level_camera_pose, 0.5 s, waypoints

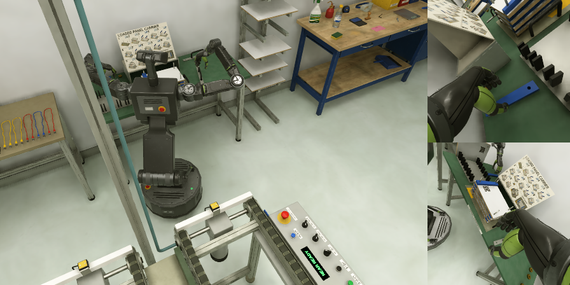R -106 1279 1951, -1 100 1, -88 -1 48, 51, tips 15 14 124, 21 80 126, 4 79 125, -13 80 121, -28 82 109. L -869 1513 2162, 1 100 0, -90 1 -43, 50, tips 15 -14 125, 21 -79 126, 4 -79 126, -13 -80 122, -28 -82 110. Base. Camera 2442, -1 73 68, 100 1 0
R474820738499600501412499548051t500500500i500500500m500500500r500500500l500500500 L283878791501600500410501457050t500500500i500500500m500500500r500500500l500500500 B500500500

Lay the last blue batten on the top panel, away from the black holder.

R474820737499600501412499548051 L281882792500600500410500457049
